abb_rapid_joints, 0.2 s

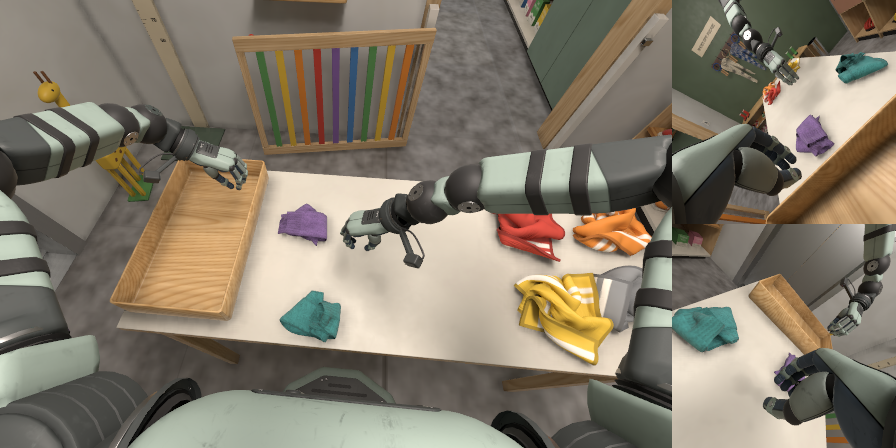R joints 112 26 46 112 14 -5 -86, 429 -17 115, 0 1 -100, 17 98 1, 19, tips 13 23 104, 17 55 105, 3 55 105, -11 56 103. L joints 111 45 34 71 8 -59 -115, 544 278 144, 2 -14 -99, -7 99 -14, 6, tips 13 -30 104, 18 -48 105, 3 -49 106, -11 -49 102. Torso joints 748. Base. Head 5 58. Camera 128 7 686, 52 5 -85, 9 -100 0
T_ROB_R: MoveAbsJ [111.6,26.4,46.1,112.1,14.1,-4.6,-86.3], vmax, fine, tool0;
T_ROB_R: g_MoveTo 19.2;
T_ROB_R: Set_thumb [12.7,23.4,104.4];
T_ROB_R: Set_index [17.2,54.9,105.1];
T_ROB_R: Set_middle [3.3,55.4,105.2];
T_ROB_R: Set_ring [-10.9,55.6,102.5];
T_ROB_L: MoveAbsJ [110.7,44.9,33.6,70.5,7.9,-58.9,-115.5], vmax, fine, tool0;
T_ROB_L: g_MoveTo 5.5;
T_ROB_L: Set_thumb [12.7,-30.3,104.1];
T_ROB_L: Set_index [17.7,-48.3,105.2];
T_ROB_L: Set_middle [3.2,-48.6,105.5];
T_ROB_L: Set_ring [-10.9,-48.7,101.8];
Set_torso [747.6];
Set_base [0.0,0.0,0.0];
Set_head [5.1,58.1];

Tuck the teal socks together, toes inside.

T_ROB_R: MoveAbsJ [112.2,26.8,46.1,113.7,14.3,-3.5,-85.9], vmax, fine, tool0;
T_ROB_R: g_MoveTo 19.1;
T_ROB_R: Set_thumb [12.7,23.5,104.4];
T_ROB_R: Set_middle [3.4,55.9,105.3];
T_ROB_R: Set_ring [-10.9,55.7,102.5];
T_ROB_L: MoveAbsJ [112.4,45.9,32.8,73.0,8.3,-57.8,-115.9], vmax, fine, tool0;
T_ROB_L: g_MoveTo 5.8;
T_ROB_L: Set_thumb [12.8,-30.2,104.1];
T_ROB_L: Set_index [17.7,-48.8,105.3];
T_ROB_L: Set_middle [3.2,-49.2,104.7];
T_ROB_L: Set_ring [-10.9,-48.6,101.8];
Set_base [-31.6,0.0,0.0];
